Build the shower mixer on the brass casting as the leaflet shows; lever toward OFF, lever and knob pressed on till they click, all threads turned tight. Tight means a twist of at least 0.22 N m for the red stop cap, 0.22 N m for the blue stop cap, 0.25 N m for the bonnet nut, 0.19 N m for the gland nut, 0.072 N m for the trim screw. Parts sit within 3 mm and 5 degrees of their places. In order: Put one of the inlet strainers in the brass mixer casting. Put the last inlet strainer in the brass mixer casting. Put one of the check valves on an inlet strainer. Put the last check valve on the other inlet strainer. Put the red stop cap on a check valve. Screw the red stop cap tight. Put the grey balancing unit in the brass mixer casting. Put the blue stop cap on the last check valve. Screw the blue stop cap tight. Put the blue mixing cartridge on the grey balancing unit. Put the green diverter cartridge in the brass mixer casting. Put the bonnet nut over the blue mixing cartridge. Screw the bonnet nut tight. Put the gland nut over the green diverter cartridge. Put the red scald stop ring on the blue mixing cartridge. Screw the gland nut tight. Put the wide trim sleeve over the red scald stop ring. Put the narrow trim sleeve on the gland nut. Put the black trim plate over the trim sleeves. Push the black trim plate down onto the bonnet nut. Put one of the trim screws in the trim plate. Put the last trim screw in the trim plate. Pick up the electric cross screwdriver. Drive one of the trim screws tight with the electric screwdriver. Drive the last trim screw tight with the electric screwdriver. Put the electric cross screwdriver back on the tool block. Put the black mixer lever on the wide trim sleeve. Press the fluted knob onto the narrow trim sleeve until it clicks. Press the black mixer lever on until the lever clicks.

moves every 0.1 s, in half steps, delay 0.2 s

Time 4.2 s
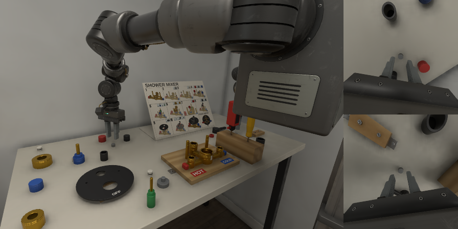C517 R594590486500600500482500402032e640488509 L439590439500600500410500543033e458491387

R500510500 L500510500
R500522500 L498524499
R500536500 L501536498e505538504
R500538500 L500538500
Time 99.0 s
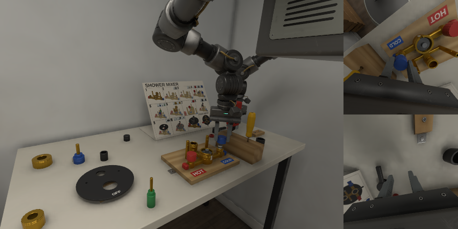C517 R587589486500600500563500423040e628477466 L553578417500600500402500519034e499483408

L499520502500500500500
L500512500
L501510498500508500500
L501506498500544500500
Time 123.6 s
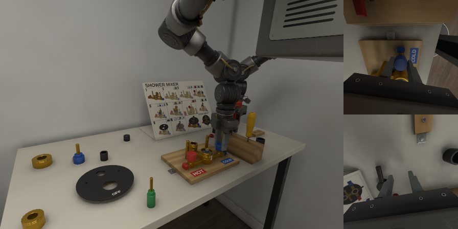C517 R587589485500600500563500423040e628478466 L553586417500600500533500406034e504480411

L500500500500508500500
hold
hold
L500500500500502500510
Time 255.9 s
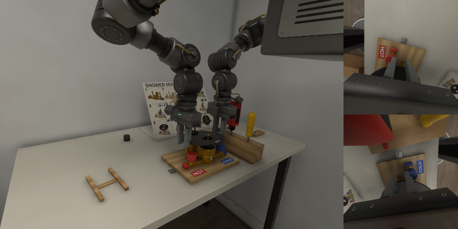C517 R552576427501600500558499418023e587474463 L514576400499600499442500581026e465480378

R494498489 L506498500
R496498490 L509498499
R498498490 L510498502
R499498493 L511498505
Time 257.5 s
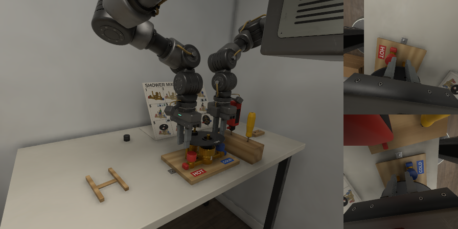C517 R552577427501600500558499418023e587474463 L514577399499600499442500581026e465480378

hold
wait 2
R494502493 L507502503
R496506494 L507506503
R501504498 L502504501
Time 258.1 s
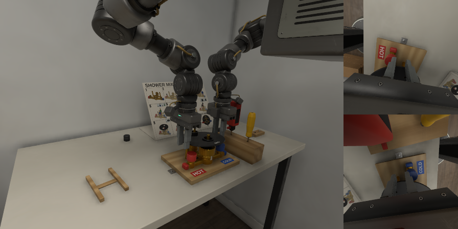C517 R552578427501600500558499418023e587475463 L514577400499600499442500581026e465481378

R506502502e507496505 L494502498
R510500506499500502500 L490500494
R514500508 L487500490
R508500506
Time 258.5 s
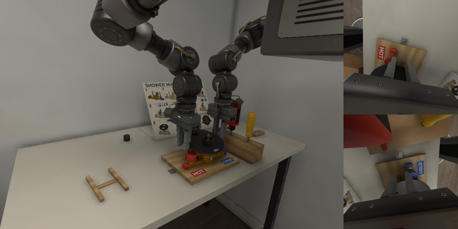C517 R553578427500600500558499418023e587475464 L513578399500600500442500581025e465481377

hold
L500500500
R502500501
hold
R501488503
R500468506
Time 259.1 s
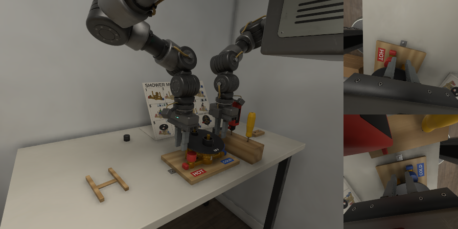C517 R554578428500600500558500418023e589474465 L512578398500600500442500581025e463481375

R496446526
R490436554500498500500
R486444585500496500500
R483466608500494500500e535452525
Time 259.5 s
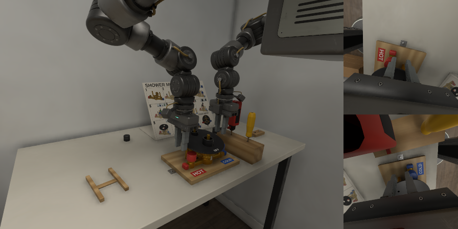C517 R554573430500600500558500418023e590470466 L512578398500600500442500581025e463481375

R495488617500494500500
R514500618500494500500
R539504609500492500500
R566506597500492500500
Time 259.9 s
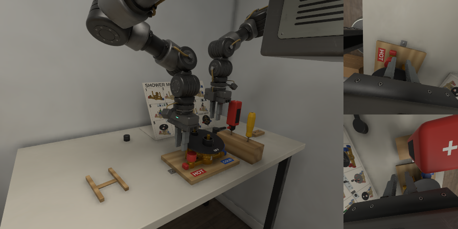C517 R551565449500600500561500420023e597461471 L512579398500600500442500581025e463481375

R587504582500490500500
R600504566500492500500
R610504554500492500500e608504526
R612504542500492500500e609502519
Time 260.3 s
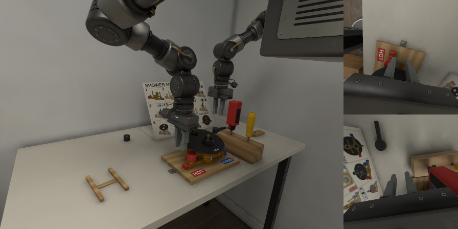C517 R563566469500600499565499424023e611460477 L512578398500600500442500581025e463481375

R616506538500490500500e618508512
R617508531502490501500e621508505
R618516530500492500500
R614520528500492500500
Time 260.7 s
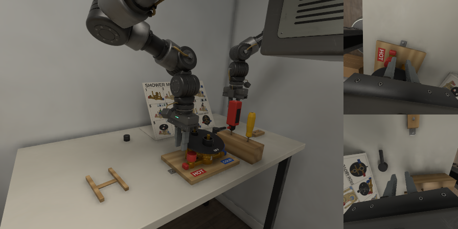C517 R585567479500600499569499428023e633460481 L512578398500600500442500581025e463481375

R610534528500494500500e599526485
R604550526501494498500e586538482
R587566521501494498500
R560578516
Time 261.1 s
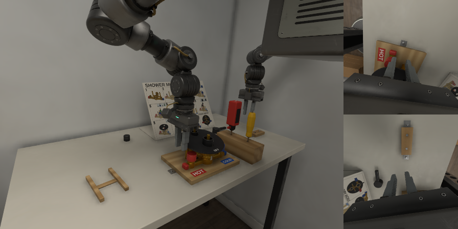C517 R607571485500600499573500432023e655463480 L512578398500600500442500581025e463481375

R533574509
R512554503
R500532500
hold
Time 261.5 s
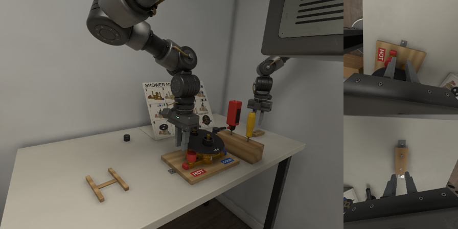C517 R621585488501600499575499434023e662472477 L512578398500600500442500581025e463481375

hold
hold
R499516497
R497530497
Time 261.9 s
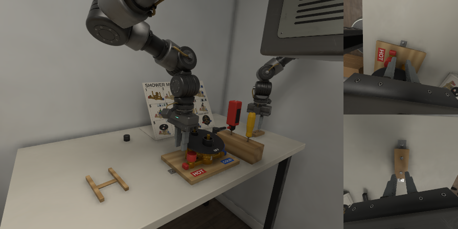C517 R621590488501600500575499434023e661475477 L512578398500600500442500581025e463481375

R498536495500498500500
R498528499
R501516498
hold
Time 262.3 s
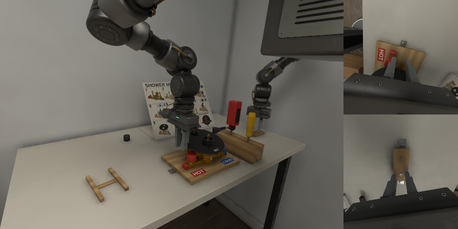C517 R621594488501600500575499434023e659478477 L512578398500600500442500581025e463481375

hold
R500502500500500500477
hold
hold
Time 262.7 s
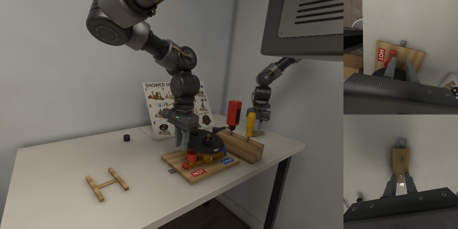C517 R621596488500600500576500435023e659479477 L512578398500600500442500581025e463481375

hold
hold
hold
hold
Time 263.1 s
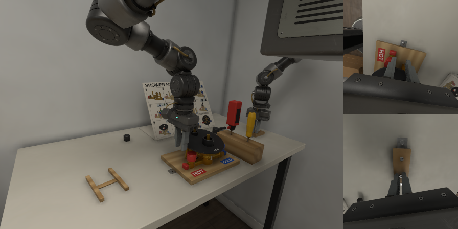C517 R620596488500600500576500435008e659479477 L512578398500600500442500581025e463481375

hold
R503482499 L482500506500506500500
R496460498e506470507 L462502514500512500504
R469438496500492500500 L432502524500520500500
R437430491500482500500 L415504527500526500504
R408440486500472500500 L403504531500530500500
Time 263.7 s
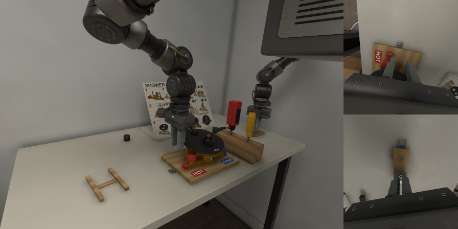C517 R620591488500600500576500435008e660477477 L507579400500600500446500584029e462480374

R394458484498468499500 L397506533500532500503e475474477
R390474482498464499500 L396506537500532500500e481474483
R390478484500464500500 L398506538500532500504e488480488
R387480481500464500500 L398504538502532501500e492484494
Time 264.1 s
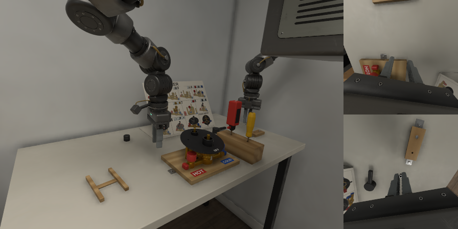C517 R602581485500600500587500451008e650471480 L488580406500600500465500594036e456476369

R386480478500464500500 L397504535502534501504e497486501
R388480473500464500500 L397506533502534501500
R393478466502462501500 L401508535500532500500
R397480457502462501500e400486480 L417518528500526500500
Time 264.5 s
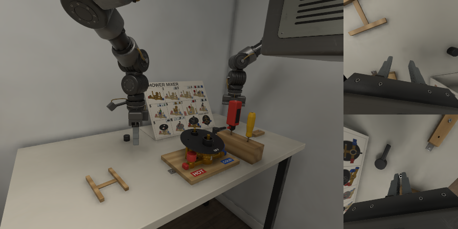C517 R580577481500600499597499474008e630469480 L467581413500600500487500599044e454473367

R400480450500462500500 L437528521500520500500
R405478443500462500500 L467532512502512501500
R408478434500460500500 L488528504
R416478426500460500500 L500516500
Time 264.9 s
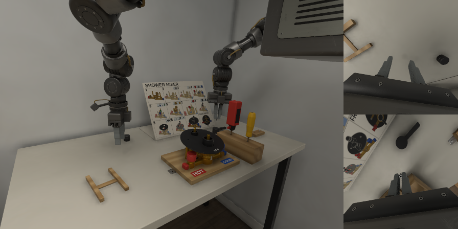C517 R559573472501600500600499500008e610466476 L452585419501600500504500600044e457475371

R424478418500460500500
R432478413500462500500
R437480407499462502500e425484456
R443480403499464502500
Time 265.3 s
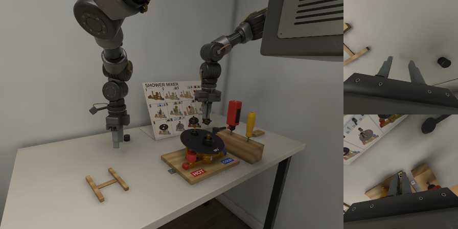C517 R543568457501600500596499528008e593464469 L451588419500600500505499600044e459478372

R449480399500464500500
R452480396500464500500
R453482394498464499500
R455484395498464499500
